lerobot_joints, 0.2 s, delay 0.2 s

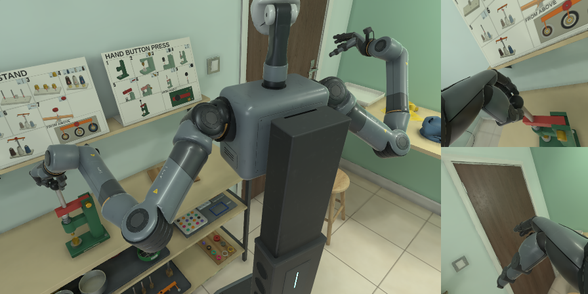R joints -36 38 82 121 -78 62 -143, 315 -502 637, 78 46 -42, 59 -75 29, 96, tips 17 -13 122, 29 106 123, 6 107 125, -18 107 121. L joints -46 47 40 121 42 -53 39, 342 642 324, 22 2 -97, -72 -67 -18, 31, tips 17 -22 123, 26 -70 125, 6 -69 125, -14 -43 56. Torso joints 808. Base. Camera -570 483 946, 75 -38 -54, -46 -89 -1
{"right_j1.pos": -36.2, "right_j2.pos": 38.3, "right_j3.pos": 82.3, "right_j4.pos": 121.2, "right_j5.pos": -78.3, "right_j6.pos": 62.0, "right_j7.pos": -143.4, "right_grip.pos": 100, "right_thumb_x.pos": 16.8, "right_thumb_y.pos": -12.7, "right_thumb_z.pos": 121.9, "right_index_x.pos": 29.1, "right_index_y.pos": 106.0, "right_index_z.pos": 123.5, "right_middle_x.pos": 5.6, "right_middle_y.pos": 107.0, "right_middle_z.pos": 124.6, "right_ring_x.pos": -18.0, "right_ring_y.pos": 106.8, "right_ring_z.pos": 121.1, "left_j1.pos": -45.5, "left_j2.pos": 47.0, "left_j3.pos": 40.3, "left_j4.pos": 121.2, "left_j5.pos": 42.2, "left_j6.pos": -52.5, "left_j7.pos": 39.5, "left_grip.pos": 32, "left_thumb_x.pos": 16.9, "left_thumb_y.pos": -22.5, "left_thumb_z.pos": 123.4, "left_index_x.pos": 25.6, "left_index_y.pos": -69.8, "left_index_z.pos": 124.7, "left_middle_x.pos": 5.6, "left_middle_y.pos": -69.4, "left_middle_z.pos": 125.2, "left_ring_x.pos": -13.6, "left_ring_y.pos": -42.9, "left_ring_z.pos": 56.4, "t1.pos": 808.0, "forward.pos": 0.0, "left.pos": 0.0, "turn_left.pos": 0.0}

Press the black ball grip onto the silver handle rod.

{"right_j1.pos": -36.2, "right_j2.pos": 38.3, "right_j3.pos": 82.3, "right_j4.pos": 121.3, "right_j5.pos": -78.3, "right_j6.pos": 62.0, "right_j7.pos": -143.3, "right_grip.pos": 100, "right_thumb_x.pos": 16.8, "right_thumb_y.pos": -12.7, "right_thumb_z.pos": 121.9, "right_index_x.pos": 29.1, "right_index_y.pos": 105.9, "right_index_z.pos": 123.5, "right_middle_x.pos": 5.6, "right_middle_y.pos": 107.0, "right_middle_z.pos": 124.6, "right_ring_x.pos": -18.0, "right_ring_y.pos": 106.8, "right_ring_z.pos": 121.1, "left_j1.pos": -45.6, "left_j2.pos": 47.0, "left_j3.pos": 40.2, "left_j4.pos": 121.3, "left_j5.pos": 42.3, "left_j6.pos": -52.6, "left_j7.pos": 39.5, "left_grip.pos": 45, "left_thumb_x.pos": 17.0, "left_thumb_y.pos": -17.5, "left_thumb_z.pos": 123.4, "left_index_x.pos": 26.7, "left_index_y.pos": -76.0, "left_index_z.pos": 124.7, "left_middle_x.pos": 5.6, "left_middle_y.pos": -77.7, "left_middle_z.pos": 124.4, "left_ring_x.pos": -13.6, "left_ring_y.pos": -40.8, "left_ring_z.pos": 62.5, "t1.pos": 808.0, "forward.pos": 0.0, "left.pos": 0.0, "turn_left.pos": 0.0}
